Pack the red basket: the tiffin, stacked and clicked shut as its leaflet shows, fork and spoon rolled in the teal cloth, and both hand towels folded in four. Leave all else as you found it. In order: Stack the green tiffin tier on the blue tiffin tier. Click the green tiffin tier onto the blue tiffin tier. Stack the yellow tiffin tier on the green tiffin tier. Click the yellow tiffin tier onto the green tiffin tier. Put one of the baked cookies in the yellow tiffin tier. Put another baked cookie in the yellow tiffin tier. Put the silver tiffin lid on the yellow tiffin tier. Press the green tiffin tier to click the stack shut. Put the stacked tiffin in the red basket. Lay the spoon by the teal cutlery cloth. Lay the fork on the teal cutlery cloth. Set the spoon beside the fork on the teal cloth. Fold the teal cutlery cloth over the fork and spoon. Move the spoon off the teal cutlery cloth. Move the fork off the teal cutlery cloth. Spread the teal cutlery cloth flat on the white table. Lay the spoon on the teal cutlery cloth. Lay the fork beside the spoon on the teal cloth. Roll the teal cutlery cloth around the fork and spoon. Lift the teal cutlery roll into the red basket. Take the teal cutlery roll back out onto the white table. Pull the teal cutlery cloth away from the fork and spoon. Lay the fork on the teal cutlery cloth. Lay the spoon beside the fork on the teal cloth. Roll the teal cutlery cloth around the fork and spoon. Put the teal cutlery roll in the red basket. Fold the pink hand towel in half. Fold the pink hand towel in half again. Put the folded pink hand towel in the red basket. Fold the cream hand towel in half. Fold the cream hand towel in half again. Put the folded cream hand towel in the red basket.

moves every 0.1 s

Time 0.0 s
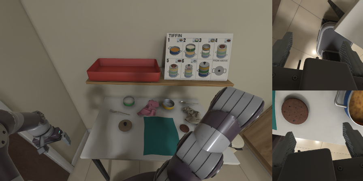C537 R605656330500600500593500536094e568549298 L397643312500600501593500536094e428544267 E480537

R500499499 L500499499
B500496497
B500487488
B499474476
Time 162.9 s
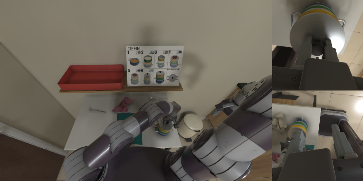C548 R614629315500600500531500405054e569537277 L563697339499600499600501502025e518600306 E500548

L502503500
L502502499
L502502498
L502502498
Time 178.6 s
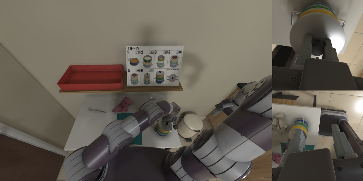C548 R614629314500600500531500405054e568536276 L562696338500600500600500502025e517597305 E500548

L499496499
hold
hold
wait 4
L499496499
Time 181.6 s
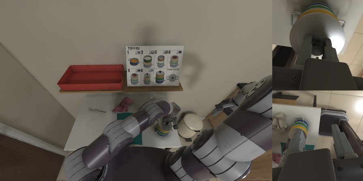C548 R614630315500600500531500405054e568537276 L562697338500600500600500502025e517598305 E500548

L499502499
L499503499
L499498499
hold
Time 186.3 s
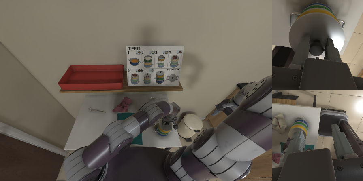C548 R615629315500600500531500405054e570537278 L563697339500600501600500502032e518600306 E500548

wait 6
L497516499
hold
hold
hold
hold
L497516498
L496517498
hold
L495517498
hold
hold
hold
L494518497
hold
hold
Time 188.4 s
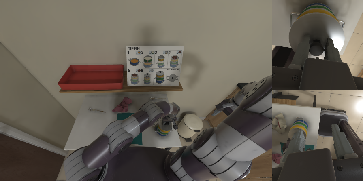C548 R614629315500600500531500405054e569537277 L563697339501600501600499502032e518599306 E500548

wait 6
L497506499
L495511498
L494510498
L494508498
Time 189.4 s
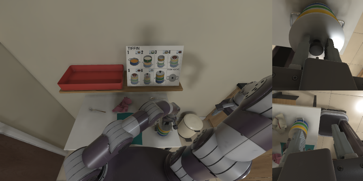C548 R614629315500600500531500405054e569537277 L562697338501600501600499502032e517598306 E500548

L494505498
L494503498
hold
L496503498
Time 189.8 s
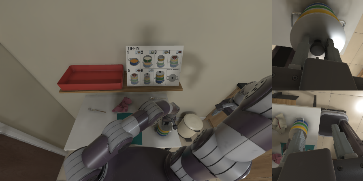C548 R614629315500600500531500405054e568536276 L561697338501600500600499502033e517598305 E500548

hold
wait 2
L498502498
L499501498
L500501498
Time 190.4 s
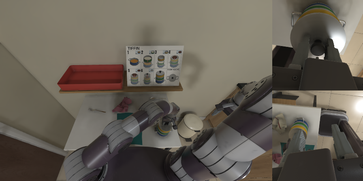C548 R614629315500600500531500405054e568537276 L562697338500600500600500502032e517598305 E500548

L501500498
hold
hold
L499500499
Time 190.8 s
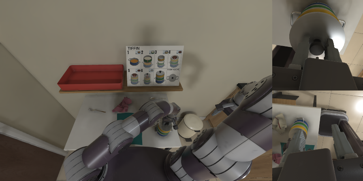C548 R614629315500600500531500405054e568537276 L562697338500600500600500502032e517598305 E500548

L499500499500500500468
hold
hold
hold
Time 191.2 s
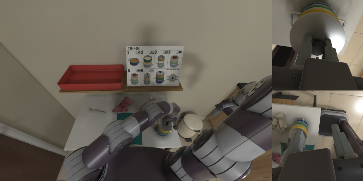C548 R614629315500600500531500405054e568537276 L562697338500600500600500502025e517598305 E500548

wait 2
L499498499
L499497499
L499496499
L499494499
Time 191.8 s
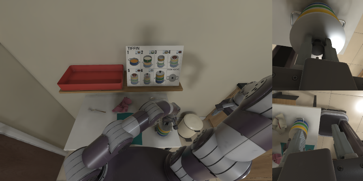C548 R614630315500600500531500405054e568537276 L562697337500600500600500502024e517598305 E500548

L499493499
L499494500
hold
L499496499
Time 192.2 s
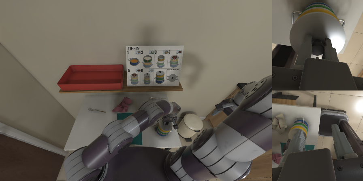C548 R614630315500600500531500405054e568537276 L562695338500600500600500502024e517597305 E500548

hold
hold
hold
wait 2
L499494499
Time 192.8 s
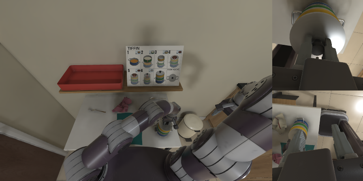C548 R614630314500600500531500405054e568537276 L562695338500600500600500502024e517597305 E500548

L499490499
L500485499
L499483499
L499482499
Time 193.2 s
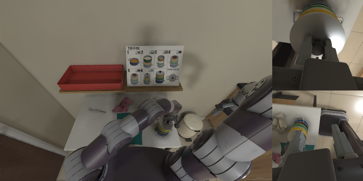C548 R614630314500600500531500405054e568537276 L562690337500600500600500502024e516593304 E500548

L499482500
L499484499
L499488499
L499493499
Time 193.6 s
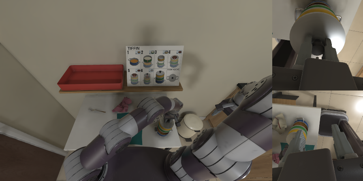C548 R614630314500600500531500405054e568537276 L562685338500600500600500502024e516589304 E500548

L499496499
hold
hold
L499501499
L499504499
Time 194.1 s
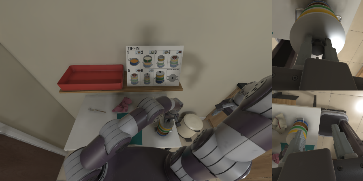C548 R614630314500600500531500405054e568537276 L562685338500600500600500502024e516589304 E500548

L499509499
L499512499
L499514498
L499513498
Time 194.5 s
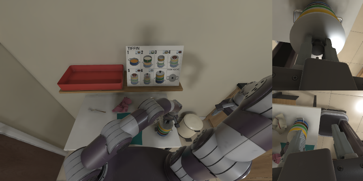C548 R614630314500600500531500405054e568537276 L562690338500600500600500502024e516593304 E500548

L498510499
L498506499
L499502499
hold
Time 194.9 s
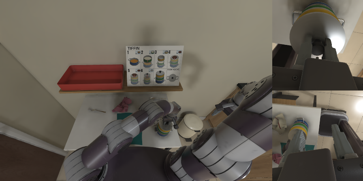C548 R614630314500600500531500405054e568537276 L562694338500600500600500502024e517596305 E500548

L499497499
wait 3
L499498499
L499499499
L499500499
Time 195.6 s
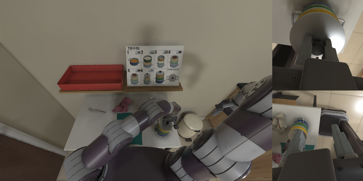C548 R614630314500600500531500405054e568537276 L562695338500600500600500502024e517597305 E500548

L499501499
L499501499
L499500499
L499500499
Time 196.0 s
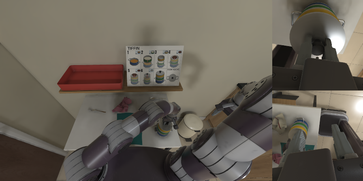C548 R614630314500600500531500405054e568537276 L562696338500600500600500502024e517598305 E500548

L498500498
L498502498
L499502499
L499498499
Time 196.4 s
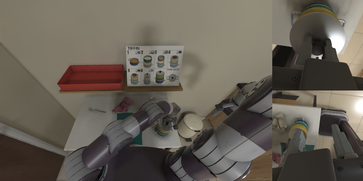C548 R614630315500600500531500405054e568537276 L562697338500600500600500502024e517598305 E500548

L499498499
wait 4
L499498499500500500510
L499499499500500500508
hold
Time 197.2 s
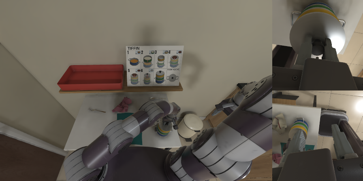C548 R614630315500600500531500405054e568537276 L562697338500600500600500502024e517598305 E500548

hold
hold
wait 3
L499500499
L499502499
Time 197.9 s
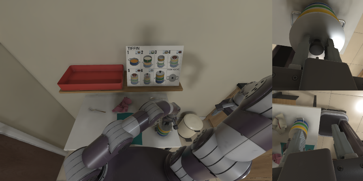C548 R614630315500600500531500405054e568537276 L562697338500600500600500502032e517598305 E500548

L498505499
L498507499
hold
hold
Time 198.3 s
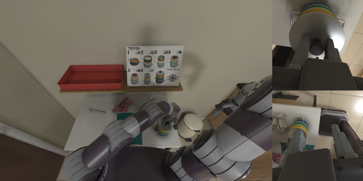C548 R614630315500600500531500405054e569537277 L563697338500600500600500502032e518599306 E500548

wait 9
L497508498
L497510498
hold
L497510499
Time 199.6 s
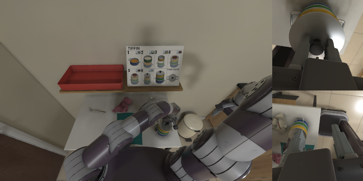C548 R614629315500600500531500405054e569537277 L563697338500600501600500502032e518599306 E500548

hold
L496511498
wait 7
L496512498
L496513498
L496515498
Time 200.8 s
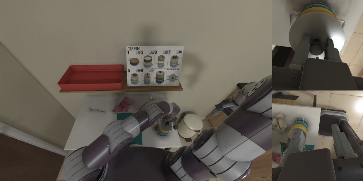C548 R614629315500600500531500405054e569537277 L563697338500600501600499502032e518599306 E500548

hold
L496516498
hold
L495516498
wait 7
